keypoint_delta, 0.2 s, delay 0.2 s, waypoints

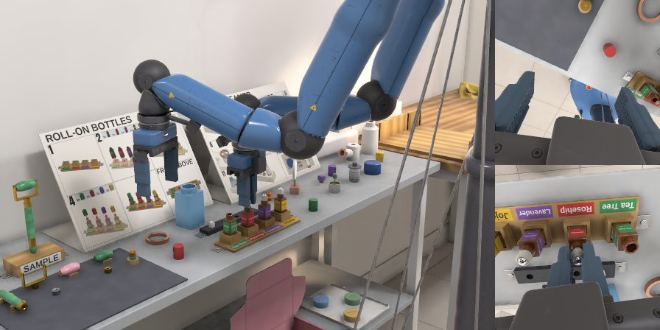R -9 585 1527, 0 100 0, -60 0 -80, 14. L -196 474 1345, 0 100 0, 45 0 90, 94. Base. Camera 681, 0 31 95, 100 1 0

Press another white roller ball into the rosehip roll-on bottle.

R500506500492501489509501511 L500500500 B500500500
